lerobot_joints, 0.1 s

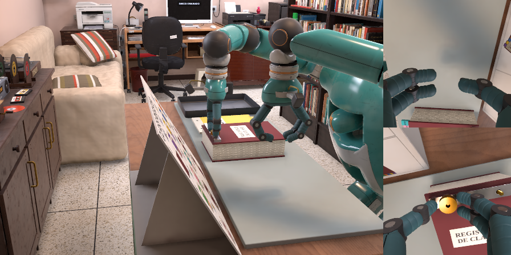R joints 136 34 -88 64 111 -92 162, 578 7 98, 0 0 -100, -25 -97 0, 27, tips 0 -23 145, 12 21 147, -12 22 146. L joints 129 78 -76 97 -70 103 45, 509 248 147, -1 0 -100, 100 -9 -1, 27, tips 0 23 129, 12 -21 130, -12 -21 130. Torso joints 359. Base. Camera 932 1011 488, -26 -90 -34, -96 27 0
{"right_j1.pos": 136.2, "right_j2.pos": 34.4, "right_j3.pos": -87.6, "right_j4.pos": 63.8, "right_j5.pos": 111.1, "right_j6.pos": -92.2, "right_j7.pos": 162.3, "right_grip.pos": 22, "right_thumb_x.pos": 0.0, "right_thumb_y.pos": -22.7, "right_thumb_z.pos": 145.3, "right_index_x.pos": 11.5, "right_index_y.pos": 21.5, "right_index_z.pos": 146.6, "right_middle_x.pos": -11.5, "right_middle_y.pos": 21.9, "right_middle_z.pos": 146.5, "left_j1.pos": 129.3, "left_j2.pos": 77.8, "left_j3.pos": -75.7, "left_j4.pos": 97.0, "left_j5.pos": -69.8, "left_j6.pos": 102.5, "left_j7.pos": 45.3, "left_grip.pos": 22, "left_thumb_x.pos": 0.0, "left_thumb_y.pos": 23.1, "left_thumb_z.pos": 129.5, "left_index_x.pos": 11.5, "left_index_y.pos": -21.5, "left_index_z.pos": 130.5, "left_middle_x.pos": -11.5, "left_middle_y.pos": -21.5, "left_middle_z.pos": 130.5, "t1.pos": 359.5, "forward.pos": 0.0, "left.pos": 0.0, "turn_left.pos": 0.0}

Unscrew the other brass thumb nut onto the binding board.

{"right_j1.pos": 135.9, "right_j2.pos": 34.3, "right_j3.pos": -87.6, "right_j4.pos": 63.6, "right_j5.pos": 110.9, "right_j6.pos": -92.1, "right_j7.pos": 162.0, "right_grip.pos": 14, "right_thumb_x.pos": 0.0, "right_thumb_y.pos": -17.9, "right_thumb_z.pos": 145.2, "right_index_x.pos": 11.5, "right_index_y.pos": 16.6, "right_index_z.pos": 146.7, "right_middle_x.pos": -11.5, "right_middle_y.pos": 17.2, "right_middle_z.pos": 146.5, "left_j1.pos": 129.3, "left_j2.pos": 77.8, "left_j3.pos": -75.7, "left_j4.pos": 97.0, "left_j5.pos": -69.8, "left_j6.pos": 102.5, "left_j7.pos": 45.3, "left_grip.pos": 22, "left_thumb_x.pos": 0.0, "left_thumb_y.pos": 23.1, "left_thumb_z.pos": 129.4, "left_index_x.pos": 11.5, "left_index_y.pos": -22.3, "left_index_z.pos": 130.7, "left_middle_x.pos": -11.5, "left_middle_y.pos": -22.3, "left_middle_z.pos": 130.7, "t1.pos": 359.5, "forward.pos": 0.0, "left.pos": 0.0, "turn_left.pos": 0.0}
